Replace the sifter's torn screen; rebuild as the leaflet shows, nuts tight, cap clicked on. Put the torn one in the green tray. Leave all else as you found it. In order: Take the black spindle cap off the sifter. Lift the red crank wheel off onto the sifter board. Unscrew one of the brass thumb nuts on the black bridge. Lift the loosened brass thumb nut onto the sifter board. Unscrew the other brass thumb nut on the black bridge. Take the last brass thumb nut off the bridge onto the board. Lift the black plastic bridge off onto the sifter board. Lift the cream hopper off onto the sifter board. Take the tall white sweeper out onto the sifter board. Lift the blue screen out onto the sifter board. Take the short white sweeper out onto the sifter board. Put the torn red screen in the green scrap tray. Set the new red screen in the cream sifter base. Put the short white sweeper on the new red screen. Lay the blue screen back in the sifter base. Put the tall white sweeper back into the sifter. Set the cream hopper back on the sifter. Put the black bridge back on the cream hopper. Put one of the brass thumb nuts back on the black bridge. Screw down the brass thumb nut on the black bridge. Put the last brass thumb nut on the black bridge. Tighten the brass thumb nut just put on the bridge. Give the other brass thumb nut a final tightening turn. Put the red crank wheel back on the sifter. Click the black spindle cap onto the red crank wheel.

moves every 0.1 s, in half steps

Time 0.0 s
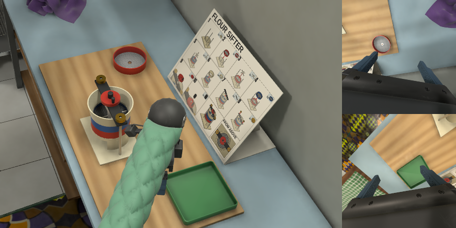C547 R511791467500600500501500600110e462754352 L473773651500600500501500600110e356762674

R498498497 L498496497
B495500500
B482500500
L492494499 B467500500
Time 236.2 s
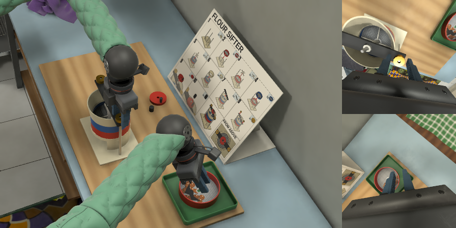C547 R543805469546588491481500402020e443741371 L482797518500600500553500415042e419745628

L498492497500496500500
L497476500500486500500
L495462504502472499500e501482494
L491464514502444499500e492478503
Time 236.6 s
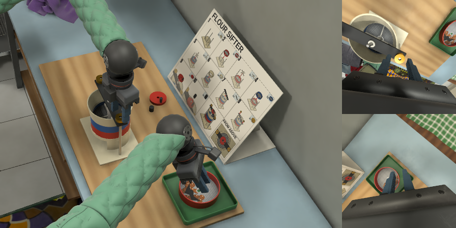C547 R543805469546588491481500402020e443741371 L482792519500600501566500425042e419743628

L485472526500418500500e486486511
L482480533500406500500e480492520
L482486536500404500500e478494521
L482486536500404500500e479492518
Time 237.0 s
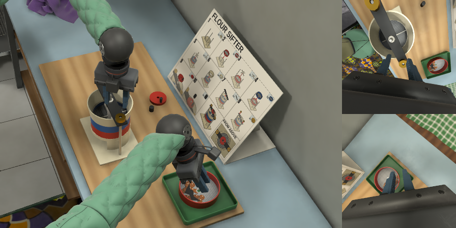C547 R542805469546588491481500402020e443741371 L479789526500600500597500476042e413739633

L480490537500404500500e477496520
L480490537500402500500e476494521
L480492537500402500500e477498520
L480492537500402500500e477498520
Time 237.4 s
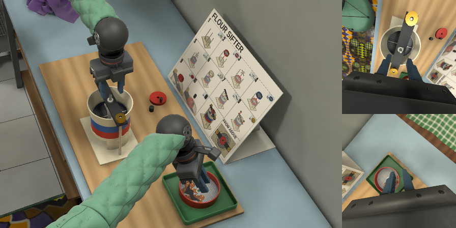C547 R542805469546588491481500402020e443741371 L475787535500600500584500555042e405737639

L480496537501404502500e477500520
L482496536500406500500e476502521
L482496536500406500500e476504521
L480498537500404500500e474500519
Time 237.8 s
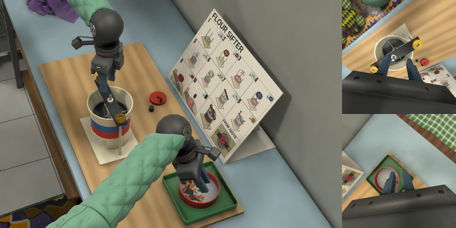C547 R543805469546588491481500402020e443742371 L471787544500600500527500596042e398736645

L480498537501402502500e474500519
L480498537501404502500e476502518
L482500536500406500500e474504519
L481502534500408500500e476506518
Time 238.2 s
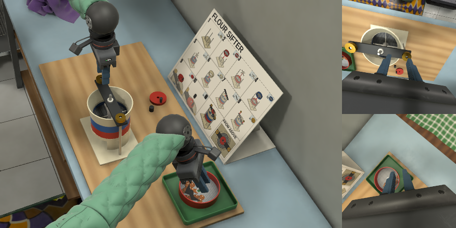C547 R542805469546588491481500402020e443742371 L467788552500600500457500590042e390736650

L483504530500416500500e481508514
L487506522500434500500e489508508
L491506514500454500500e497506502
L496502505500476500500
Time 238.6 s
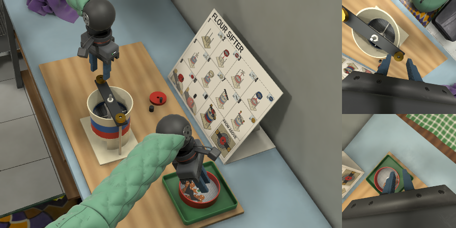C547 R543805469546588491481500402020e443742371 L465790557500600499423500563042e384737654

L497498500
hold
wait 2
L499500498
L499514498
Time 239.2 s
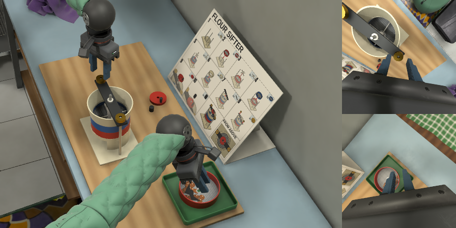C547 R543805469546588491481500402020e443742371 L465790557500600499422500562042e384737654

L498530497
L498530497502500499500
L499520498
L499508498
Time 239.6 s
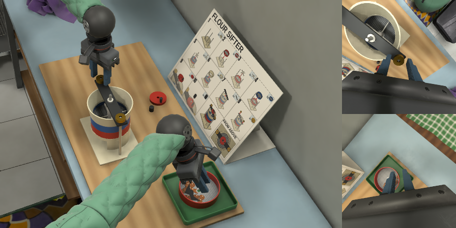C547 R543805469546588491481500402020e443742371 L465796557500600500422500563042e385739654

hold
hold
L498496497500502500460
L498498497500502500460
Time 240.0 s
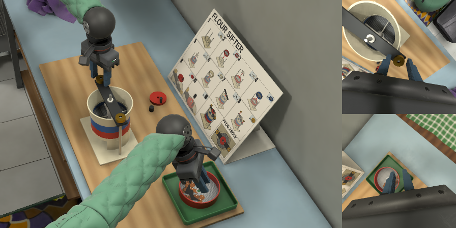C547 R542805469546588491481500402020e443742371 L465797557500600500422500563040e385739654

L499498498500500500460
L497496500500500500471
hold
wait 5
L497496500500542500500e511504494
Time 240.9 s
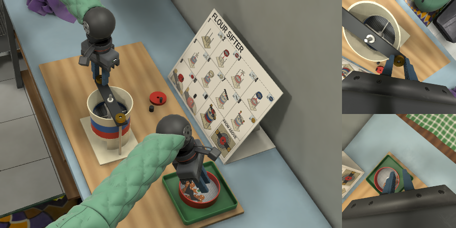C547 R543805469546588491481500402020e443742371 L465797557500600500423500563027e385739654

L497496500500584500500
L497496500500602500500e512506493
L497496500500604500500
L497496500500602500500
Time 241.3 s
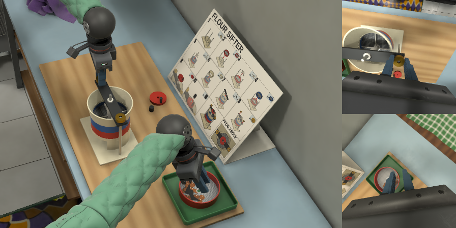C547 R543805469546588491481500402020e443742371 L465797557500600500470500595027e385741655

L497496500500604500500e514512495
L499496498500602500500
L499496498500598500500
L499496498500576500500e511504494
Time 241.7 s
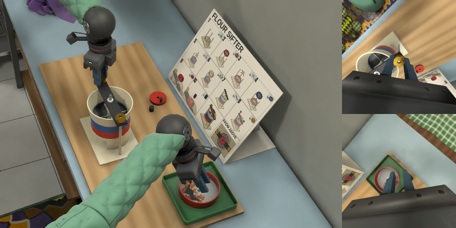C547 R542805469546588491481500402020e443741371 L465797557500600500543500590027e386743655

L499496498500552500500
L499496498500538500500
L499496498500536500500
L499496498500536500500
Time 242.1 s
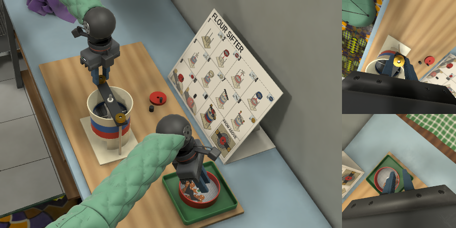C547 R543805469546588491481500402020e443742371 L465797557500600500576500565027e386743655

L499496498500536500500
L498496497500536500500
L498496497500534500500
L498496497500534500500e509500496
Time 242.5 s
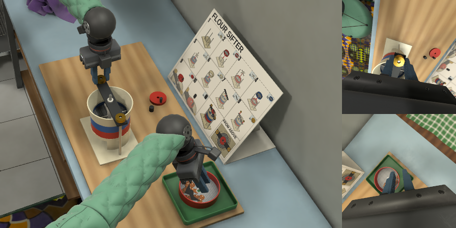C547 R543805469546588491481500402020e443742371 L465797557500600500589500545027e386745655

L498496497499536498500
L498496497499536498500
L498496497500536500500
L498496497500536500500
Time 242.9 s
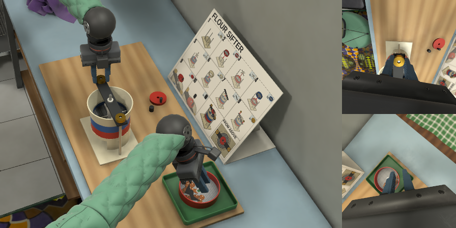C547 R543805469546588491481500402020e443742371 L465797557500600500598500521027e386745655

L498496497500536500500
L498496497500538500500e508502497
L498496497500538500500
L498496497500488500500
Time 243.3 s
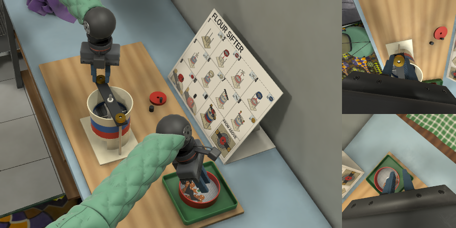C547 R543805469546588491481500402020e443742371 L465797557500600500600500496027e386745655

hold
hold
hold
hold
L497496500500510500500
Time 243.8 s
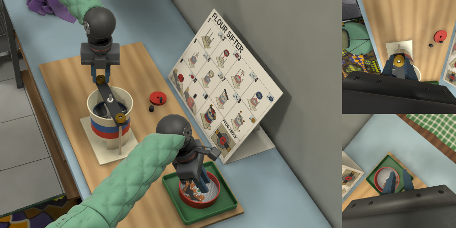C547 R543805469546588491481500402020e443742371 L465797557500600500600500507027e386745655

L497496500500522500500
L497496500500530500500
L498496497500532500500
L498496497500522500500
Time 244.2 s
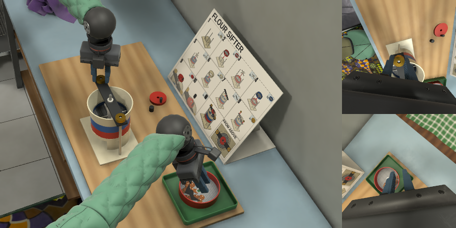C547 R543805469546588491481500402020e443742371 L465797557500600500599500490027e386746655

hold
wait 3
L496496498
hold
hold
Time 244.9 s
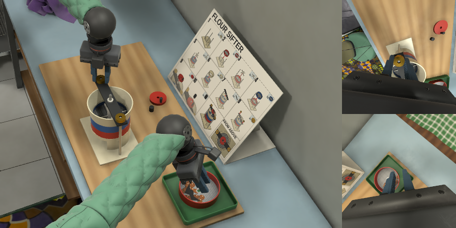C547 R543805469546588491481500402020e443742371 L465797557500600500599500487027e386746655

L495496496500516500500
L495496496500528500500
L495496496500534500500
L495496496500534500500e508500497
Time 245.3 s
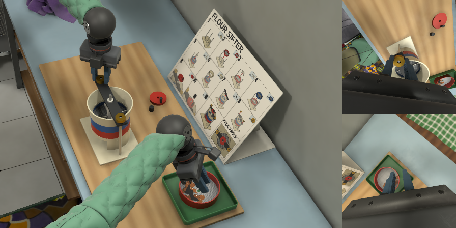C547 R543805469546588491481500402020e443742371 L466797557500600500595500470027e386747655

L496496498500524500500
hold
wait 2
L495496496500504500515
hold
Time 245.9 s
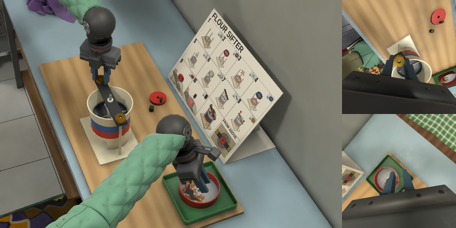C547 R543805469546588491481500402020e443741371 L466797557500600500594500465027e386746655

hold
hold
L499496498
hold
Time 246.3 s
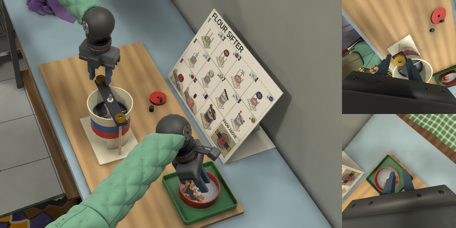C547 R542805469546588491481500402020e443742371 L465797557500600500593500464042e386746655

L499484498
L500460500500496500500
L519450508500486500532
L547462522500476500500
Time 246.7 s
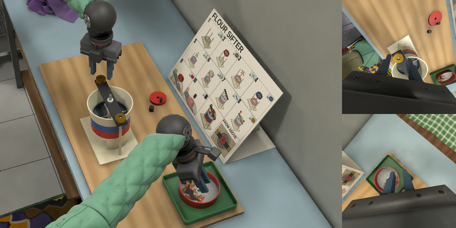C547 R542805469546588491481500402020e443742371 L467790558500600500595500468042e386745655

L570488533500470500500e527496482
L580518540500468500500e530504483
L577542540502468499500e531514484
L573552538502468499500e534520482
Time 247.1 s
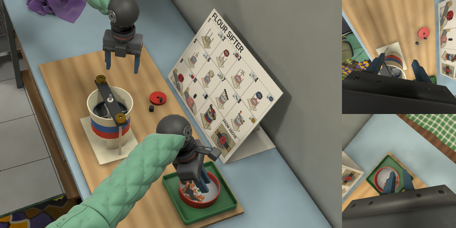C547 R543805469546588491481500402020e443741371 L483793566500600500600500490074e390745652

L569558536502466499500e536522481
L568560534502468499500e536520478
L566566531500468497500e539520476
L563572530500466497500
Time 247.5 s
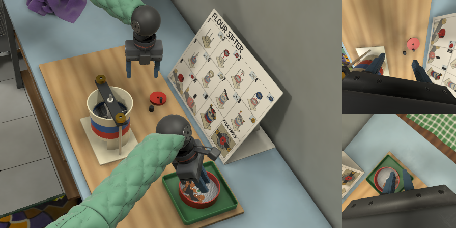C547 R542805469546588491481500402020e443742371 L498807574500600500599500515074e396749649

L557572530502468499500
L549576526502470499500
L536566518500474497500
L520552510500480497500
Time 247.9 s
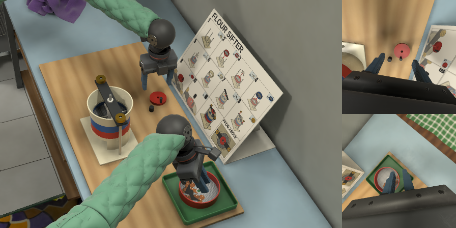C547 R543805469546588491481500402020e443741371 L509823580500600500593500536074e401755646

L508532504502488499500e522512483
L500512500
hold
hold
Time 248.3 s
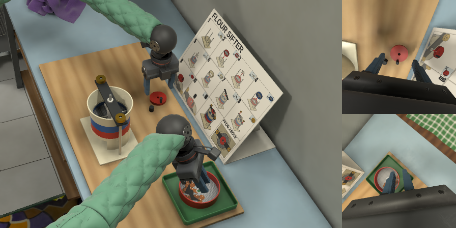C547 R542805469546588491481500402020e443742371 L511827581500600501591500541074e402755646

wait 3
L499496498
hold
L499496498
hold
hold
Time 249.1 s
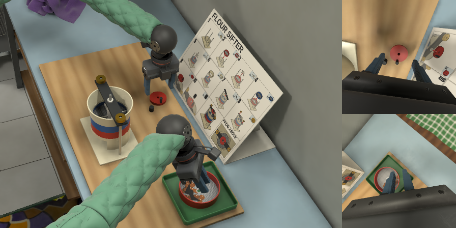C547 R543805469546588491481500402020e443742371 L511828581500600501591500541074e402755646

L497514500
L497532500
L497540500
L499534498
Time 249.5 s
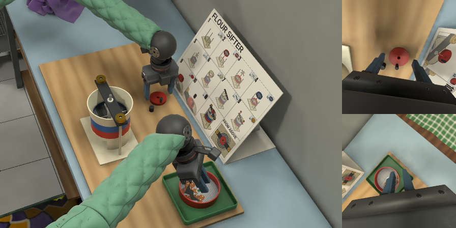C547 R543805469546588491481500402020e443742371 L511834581500600501591500541074e403758646

L498526497
L496516498
hold
L497498500
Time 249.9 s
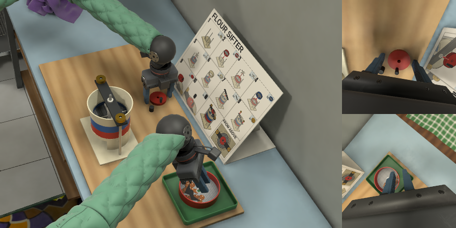C547 R543805469546588491481500402020e443742371 L511838581500600501591500541074e403760646

L499496498499500498460
L499496498500500500460
L498496497500500500460
L498496497500500500460
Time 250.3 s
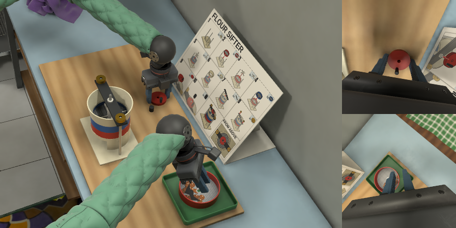C547 R543805469546588491481500402020e443742371 L511838581500600500591500541057e403760646

L497496500500500500490
L497496500500500500490
L499496498500500500490
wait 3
L496496498
hold
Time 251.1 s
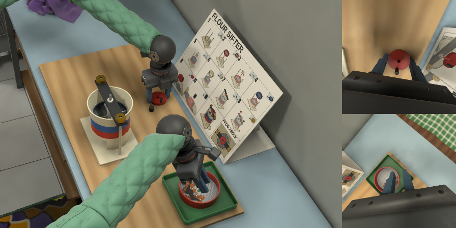C547 R543805469546588491481500402020e443742371 L511838581500600500591500541057e403760646

hold
hold
L499472498500498500500e510490490
L496444495e510478490
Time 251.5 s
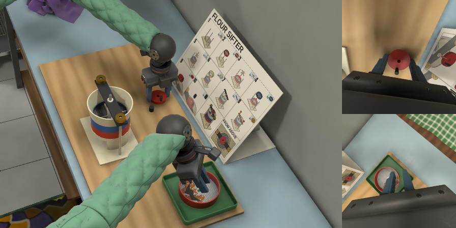C547 R543805469546588491481500402020e443742371 L511835581500600500591500542057e403759646

L492418489500498500500
L484404482500498500500
L475404474500496500500
L468406464e506470491
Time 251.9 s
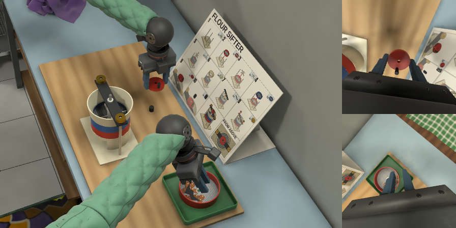C547 R542805469546588491481500402020e443741371 L507816577501600500590499544057e401753647

L462414456501496502500e507470490
L454420449e507474490
L450428443500498500500e507476490
L446430438500496500500e507478490
